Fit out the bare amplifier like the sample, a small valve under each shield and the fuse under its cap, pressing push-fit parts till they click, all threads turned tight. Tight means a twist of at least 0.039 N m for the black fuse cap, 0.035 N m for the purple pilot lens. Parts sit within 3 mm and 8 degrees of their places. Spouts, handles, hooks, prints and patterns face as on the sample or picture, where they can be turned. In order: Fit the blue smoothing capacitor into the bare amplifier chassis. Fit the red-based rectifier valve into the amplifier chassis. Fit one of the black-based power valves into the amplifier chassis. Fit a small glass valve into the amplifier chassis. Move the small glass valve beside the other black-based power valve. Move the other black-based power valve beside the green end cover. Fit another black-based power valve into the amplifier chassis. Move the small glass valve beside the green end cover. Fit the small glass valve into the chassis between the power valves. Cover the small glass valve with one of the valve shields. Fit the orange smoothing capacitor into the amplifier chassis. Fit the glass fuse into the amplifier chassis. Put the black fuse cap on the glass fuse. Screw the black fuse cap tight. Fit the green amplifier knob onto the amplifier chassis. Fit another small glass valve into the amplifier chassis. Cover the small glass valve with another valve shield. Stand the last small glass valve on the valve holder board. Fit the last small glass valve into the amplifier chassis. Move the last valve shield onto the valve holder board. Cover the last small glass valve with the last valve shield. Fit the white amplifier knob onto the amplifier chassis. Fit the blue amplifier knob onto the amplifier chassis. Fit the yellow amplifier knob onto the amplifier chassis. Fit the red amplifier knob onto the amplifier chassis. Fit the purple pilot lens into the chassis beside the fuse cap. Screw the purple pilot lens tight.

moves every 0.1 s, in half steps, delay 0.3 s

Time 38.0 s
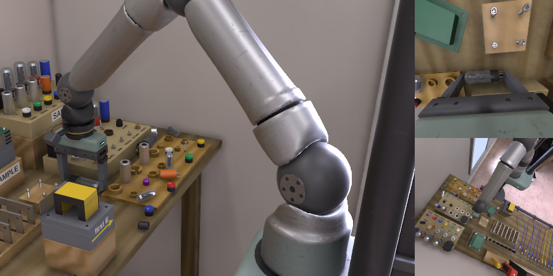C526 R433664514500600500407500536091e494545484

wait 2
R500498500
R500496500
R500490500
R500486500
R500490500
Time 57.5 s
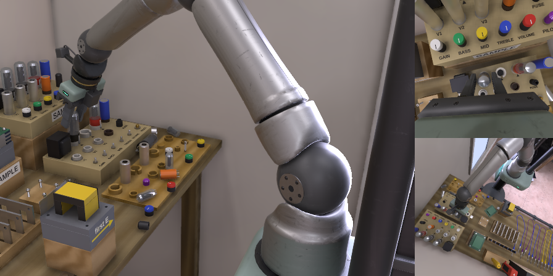C526 R419641551465591521551500586035e499543486

R525442495495502497500
R548454488493508493500
R575474479489512491500
R595490471485514486500
R608498469484518485500
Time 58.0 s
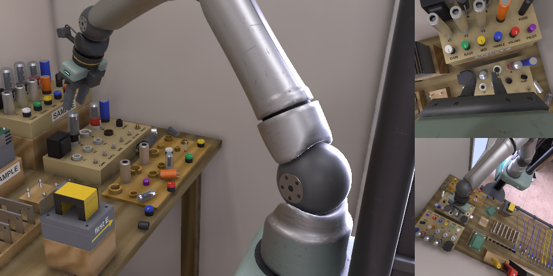C526 R425627550468593519554501584035e504537482

R610504469485518483500
R613516468485518483500
R612530470486520481500
R612550470486520481500
R607568471486518481500
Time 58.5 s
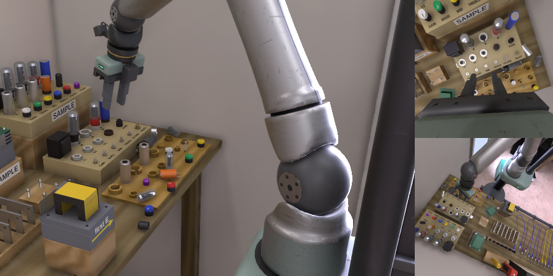C526 R453627542483598510567504575035e514527474

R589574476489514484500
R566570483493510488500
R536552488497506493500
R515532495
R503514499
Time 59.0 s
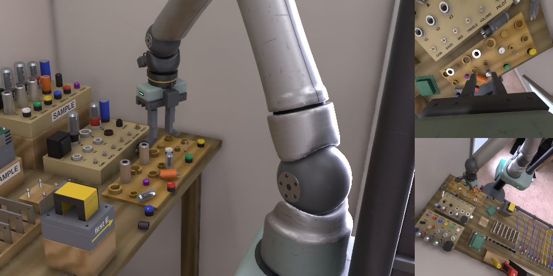C526 R479644534498600501577501563035e516527475

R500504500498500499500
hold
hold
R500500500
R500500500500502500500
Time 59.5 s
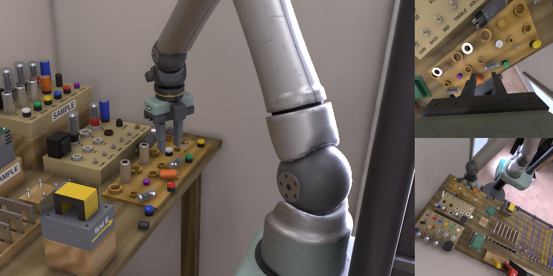C526 R481649534500600500578500562035e515528477

R501500503503508499500
R502500504504518498500
R504500505507536497500
R506500509509552497500
R507500512512562496500
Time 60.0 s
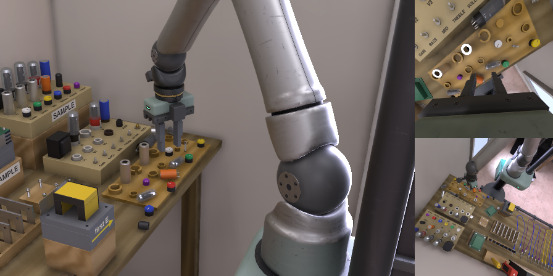C526 R481649534501600501582499557035e514528476

R509500513514568497500
R508500510516568498500
R508500510517568499500
R509502513517568499500
R509504513518566502500
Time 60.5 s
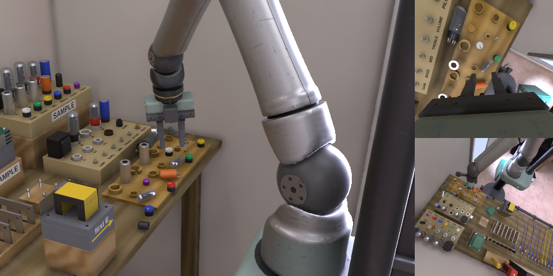C526 R483649537506599510599493508035e509528472

R505518510517558504500
R505532508515546503500
R504534505511530502500
R503526502504514500500
R502514501
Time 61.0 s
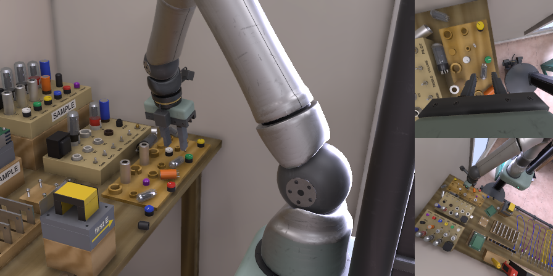C526 R485653540514597520584498446035e497532467

hold
hold
hold
R500510500
R503520499
R503526499500502500500
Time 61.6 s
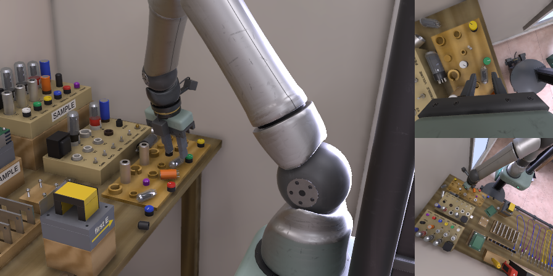C526 R486656540516597521581500441035e494535467

R500526500
R498520499
R500514500
R500506500
R499502502500500500465
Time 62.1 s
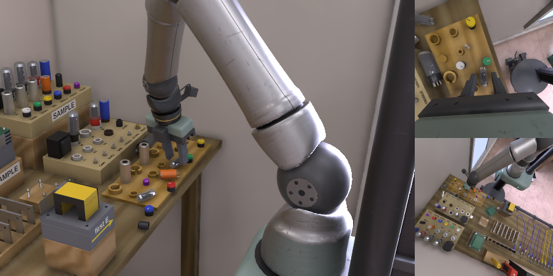C526 R486662540516597521580500441035e492538470

hold
R500500500
hold
R500498500
R497488501501500503500
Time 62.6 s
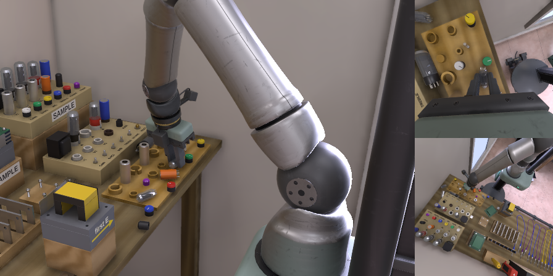C526 R486663540516597521580500441018e491538470

R491472499497502508500
R472448499493506522500
R450428501487512539500
R428420501477518554500
R411422502470522564500
R404440502466524568500
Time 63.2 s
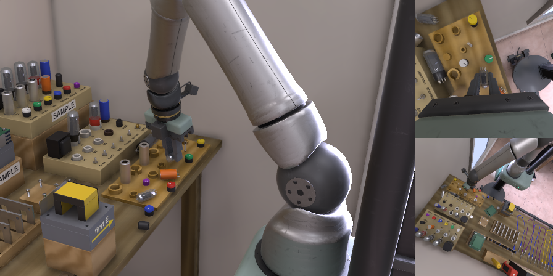C526 R483657540508598518579505439018e497534470

R402458501460522569500
R402476501457520567500
R405484503453518565500
R405490503449516565500
R409498505447512564500
